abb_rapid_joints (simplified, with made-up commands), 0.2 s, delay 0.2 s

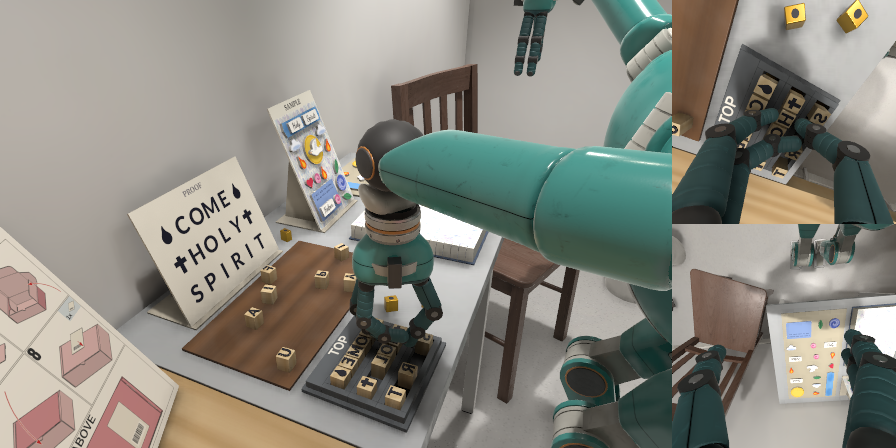R joints 154 90 -77 127 134 -104 -14, 328 -216 1043, 0 0 -100, 0 100 0, 126, tips 0 -75 146, 12 74 147, -12 74 147. L joints 142 122 -115 128 -83 83 -122, 363 418 821, -1 0 -100, -90 -44 1, 5, tips 0 21 146, 12 -14 147, -12 11 130. Torso joints 329. Base. Camera 195 842 1223, 43 -77 -47, -88 -47 -4
T_ROB_R: MoveAbsJ [154.4,90.3,-76.7,126.7,133.6,-104.2,-14.5], v10, fine, tool0;
T_ROB_R: g_MoveTo 126.1;
T_ROB_R: Set_thumb [0.0,-74.9,145.6];
T_ROB_R: Set_index [11.5,73.6,146.7];
T_ROB_R: Set_middle [-11.5,73.6,146.7];
T_ROB_L: MoveAbsJ [142.0,121.6,-114.6,127.6,-83.1,83.3,-121.9], v10, fine, tool0;
T_ROB_L: g_MoveTo 5.3;
T_ROB_L: Set_thumb [0.0,20.7,146.2];
T_ROB_L: Set_index [11.5,-14.0,146.6];
T_ROB_L: Set_middle [-11.5,10.7,129.8];
Set_torso [329.1];
Set_base [0.0,0.0,0.0];

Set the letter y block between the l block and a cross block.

T_ROB_L: MoveAbsJ [142.5,121.8,-112.8,127.4,-81.9,85.2,-121.9], v60, fine, tool0;
T_ROB_L: g_MoveTo 5.1;
T_ROB_L: Set_thumb [0.0,20.3,146.2];
T_ROB_L: Set_index [11.5,-14.3,146.6];
T_ROB_L: Set_middle [-11.5,10.9,129.8];
Set_base [-0.1,-0.1,0.0];
